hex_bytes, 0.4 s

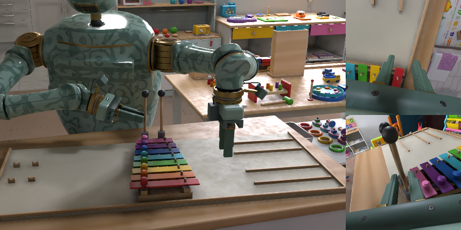R -95 491 1305, 96 27 -9, -9 1 -100, 20. L 129 467 1032, 0 100 0, 13 0 -99, 35. Base. Camera 1456, 0 35 94, 100 0 0

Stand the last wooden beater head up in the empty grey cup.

88D7F34C4800800800B1A800800800800800800AED800800800
